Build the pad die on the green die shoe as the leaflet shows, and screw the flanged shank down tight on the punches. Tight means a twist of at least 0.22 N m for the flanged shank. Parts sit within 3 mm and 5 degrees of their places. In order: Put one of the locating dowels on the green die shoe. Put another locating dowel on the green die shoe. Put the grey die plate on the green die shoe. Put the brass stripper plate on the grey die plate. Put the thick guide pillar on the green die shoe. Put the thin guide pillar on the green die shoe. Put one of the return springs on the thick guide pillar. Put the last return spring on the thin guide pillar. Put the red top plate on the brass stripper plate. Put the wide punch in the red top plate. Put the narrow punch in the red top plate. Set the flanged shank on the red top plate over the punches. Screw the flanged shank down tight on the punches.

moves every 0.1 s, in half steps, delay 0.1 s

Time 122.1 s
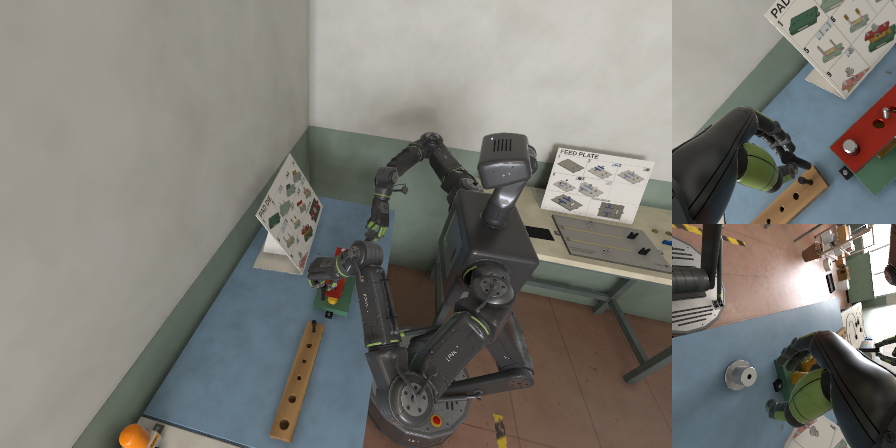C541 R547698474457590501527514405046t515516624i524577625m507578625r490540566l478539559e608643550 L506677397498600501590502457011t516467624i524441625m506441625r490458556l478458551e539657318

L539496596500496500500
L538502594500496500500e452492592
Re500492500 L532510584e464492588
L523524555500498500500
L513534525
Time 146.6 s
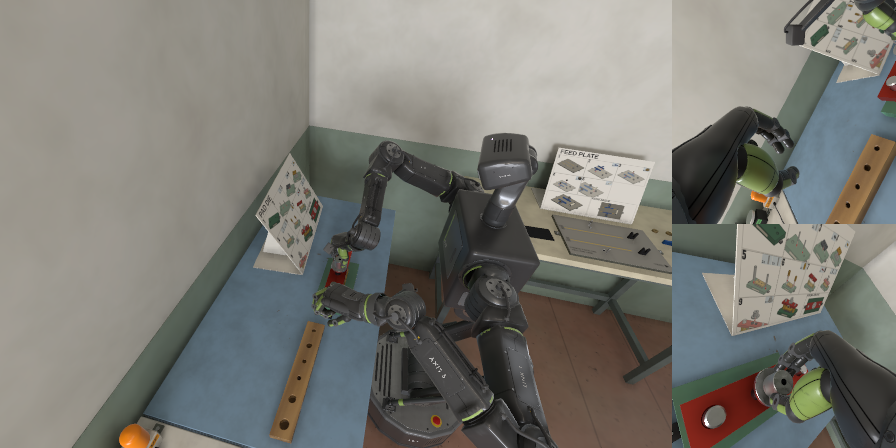C541 R516690428500600499465501594023t513525624i524563625m505563625r490543555l478542551e548622474 L506664359456590498569532435024t515473624i524434625m506433625r490459566l479461560e588647286

R504498500500534500500
hold
R502498502500500500500
hold
Rt505529490i497483494m499488495
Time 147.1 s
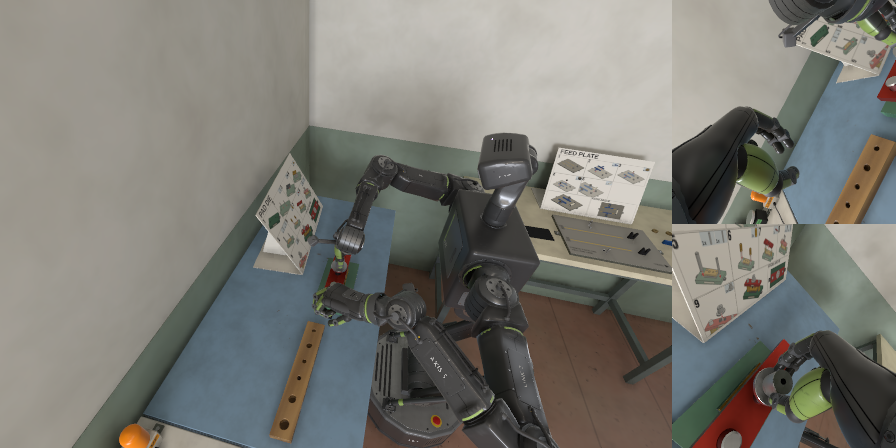C541 R516690428501600500499500600023t514525624i524563625m507563625r490543555l478542551e546630471 L506663359456590498569532435024t515473624i524434625m506433625r490459566l479461560e588647286

R502500500t502514497i498492498m500494498
R502500500500496500500t500499500i500501500m500501500
R502500500498470500500t500497500i500502500m500502500
R502500500498432500500t500496500i500504500m500504500
R502500500498406502500t500493500i500508500m500509500r500498502l500499502e504496552
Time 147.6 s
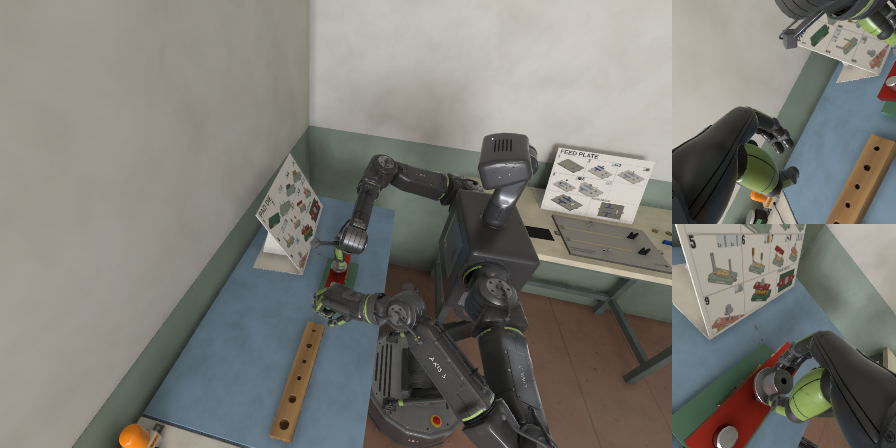C541 R516690428501600499474501597029t514522624i524567626m507566626r490543555l478542551e546628474 L506664359456590498569532435024t515473624i524434625m506433625r490459566l479461560e588647286

R502498500498396502500t501495500i500509499m500509499r500499503l500499503
R504498502500396500500t501499500i500506499m500506499r500498507l501498506
R502496502500396500500i500501500m500501500r500500505l500499503
R502498502498396500500t500502500r500499503
R502498504498396500500r500500502l500500502e529506596
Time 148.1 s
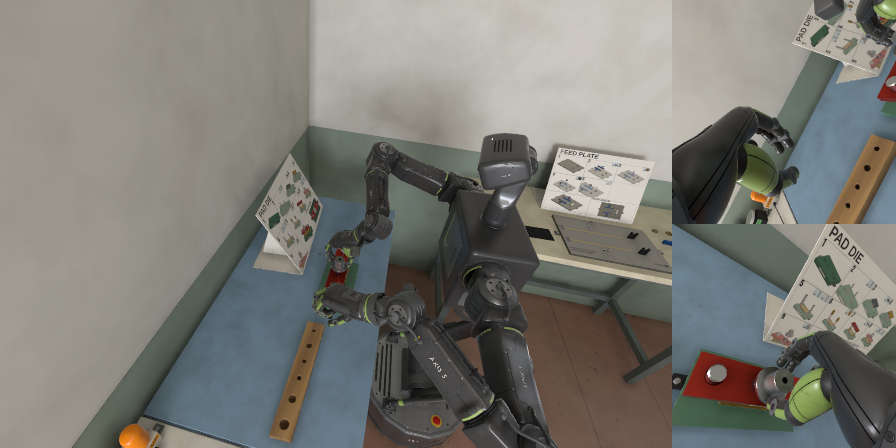C541 R516690428501600500405501532040t515519624i524574625m507574625r490541562l478540556e550628495 L506663359456590498569532435024t515473624i524434625m506433625r490459566l479461560e588647286

R502498504498396502500r500500502
R502498502496396500500r500500502
R502498502496402500500r500500502l500500502e533524570
R500498502498412502500
R502498502498420500500r500500502
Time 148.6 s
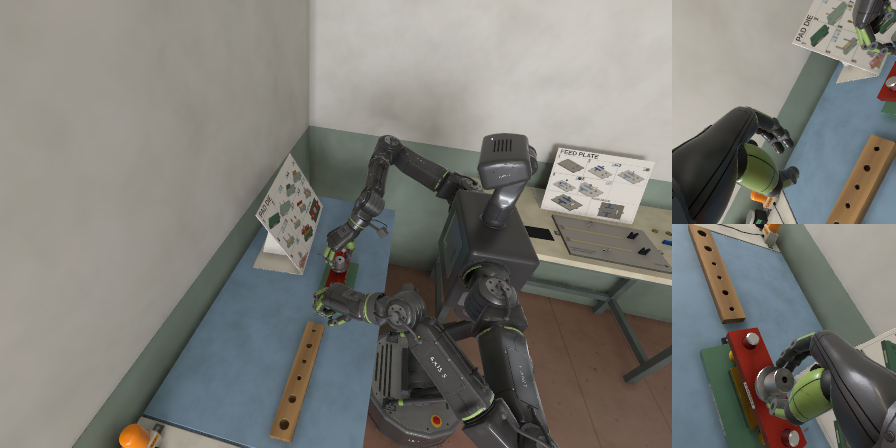C541 R516690428500600500419500442039t515520624i524573625m507573625r490541565l478540559e558633515 L506664359456590498569532435024t515473624i524434625m506433625r490459566l479461560e588648286

R500498502498422500500r500499501l501499501
R500498502496422500500
R500500502498422500500e490536496
R500500502498420500500
R502498500498416502500
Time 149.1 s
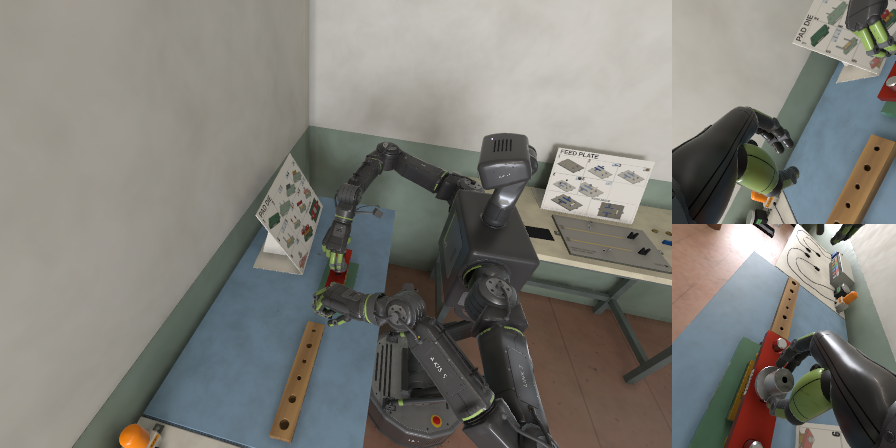C541 R516690428501600500479500402039t515520624i524573625m507573625r490540566l479539560e557642516 L506663359456590498569532435024t515473624i524434625m506433625r490459566l479461560e588647286

R504498500500408502500e466538448
R504498500500400502500
R502498500498396500500e458516414
R502498502500398500500
R502496502500430502500
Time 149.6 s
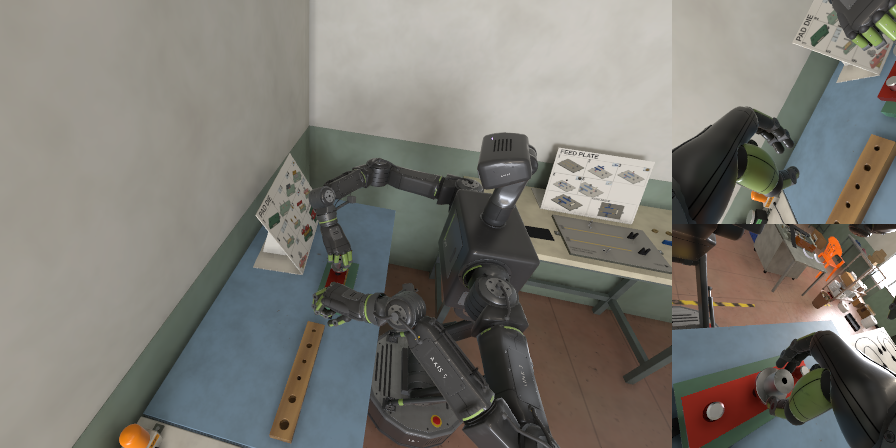C541 R516690427501600499566498425039t515520624i524573625m507573625r490540566l479539560e548649497 L506663359456590498569532435024t515473624i524434625m506433625r490459566l479461560e589647286

R504498502500472502500
hold
R502498504502500500500
hold
R502498500
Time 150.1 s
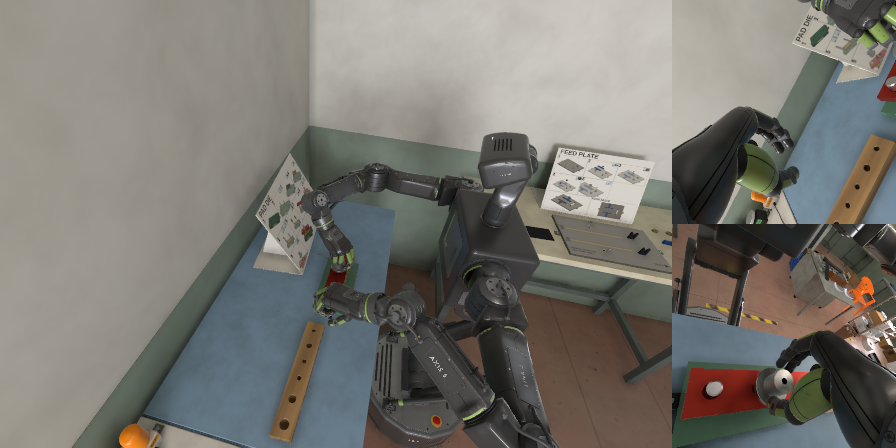C541 R516690428501600499575499433039t515520624i524573625m507573625r490540566l479539560e547649494 L506663359456590498569532435024t515473624i524434625m506433625r490459566l479461560e588647286

Rt500503500i500496500m499496500
Rt500505500i500495500m499495500
Ri500495500m500494500
Rt500504500i500495500m500495500
Rt500499500i500495500m500495500
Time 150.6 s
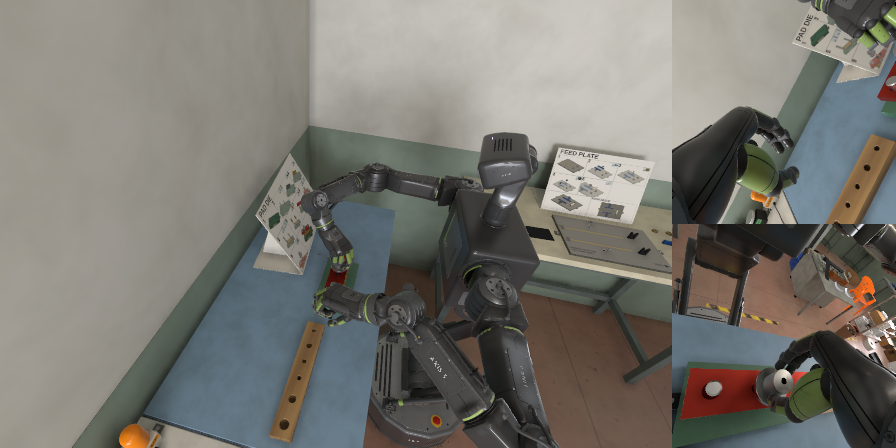C541 R516690428501600499575499433029t515524624i524568626m506567626r490540566l479539560e547649494 L506664359456590498569532435024t515473624i524434625m506433625r490459566l479461560e588647286

Ri500494500m500494500
Rt501504499i499498499m500498499
Rt502517496i499494498m500494497r500501498l500500498
Rt503528491i498490496m499490495r500500497
Rt503531490i498486496m499487494l501500497
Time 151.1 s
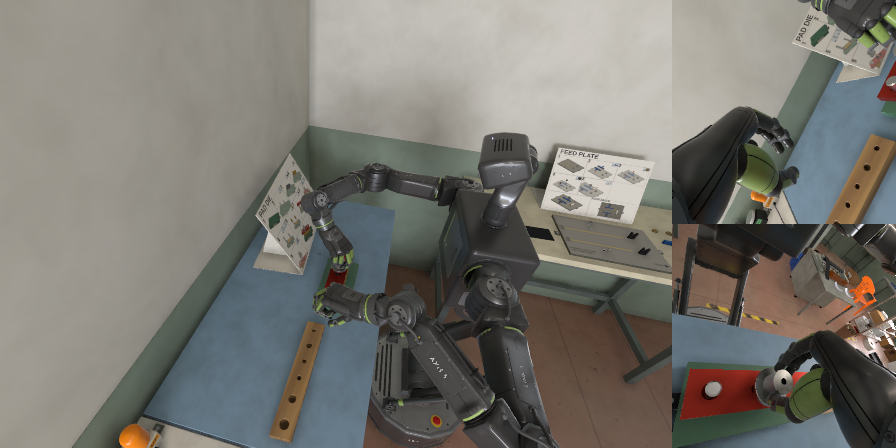C541 R516690427501600499575499433025t515526624i524566625m506565625r490541564l479539558e547649494 L506664359456590498569532435024t515473624i524434625m506433625r490459566l479461560e588647286

R502498502500502500500i498485495m499486494r500500497
R502498500500536500500r500500497l501501497e508496532
R502498500502578500500r500500497
R502498502502600500500r500500497l500500498e534488584
R502498502500604500500r500500497l500500498
